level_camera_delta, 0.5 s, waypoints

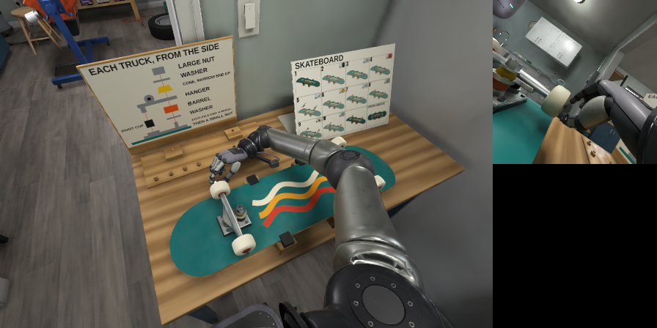R -82 528 350, -50 64 -59, -62 -74 -27, 14, tips 13 20 104, 13 58 105, 5 36 62, -8 34 55. Base. Head -25 52. Camera 636, 0 79 62, 100 0 0

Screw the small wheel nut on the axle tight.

R499500500501500497488t500509501i501490500m500500500r500500500 B500500500
